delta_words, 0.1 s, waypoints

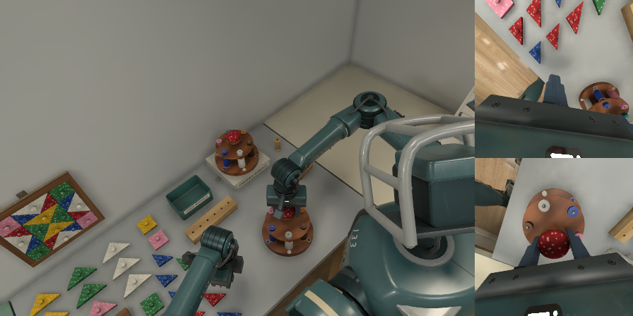R 39 958 563, 0 100 1, -100 0 10, 51. L -132 929 358, -1 100 -1, 20 1 98, 0. Base. Camera 1089, -9 77 64, 99 12 0

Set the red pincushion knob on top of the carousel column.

R left 1 down 4 close 5 L away 1 tipaway 0 open 1 B500500500
